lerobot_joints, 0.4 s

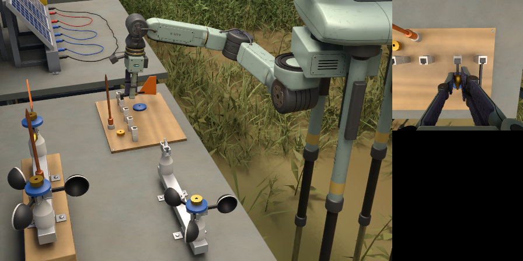R joints 74 93 -75 86 -88 97 -2, 737 -288 69, 14 4 -99, 25 -97 0, 14. Torso joints 601. Base. Camera 587 1330 859, -4 -86 -51, -100 5 -1
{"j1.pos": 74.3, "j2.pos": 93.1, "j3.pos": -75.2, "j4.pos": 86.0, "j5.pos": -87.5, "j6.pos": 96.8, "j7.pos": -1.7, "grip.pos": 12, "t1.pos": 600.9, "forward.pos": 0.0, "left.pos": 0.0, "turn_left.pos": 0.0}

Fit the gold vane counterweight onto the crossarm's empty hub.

{"j1.pos": 74.6, "j2.pos": 97.5, "j3.pos": -70.9, "j4.pos": 93.6, "j5.pos": -85.4, "j6.pos": 99.0, "j7.pos": 13.0, "grip.pos": 0, "t1.pos": 599.9, "forward.pos": 0.0, "left.pos": 0.1, "turn_left.pos": 0.0}
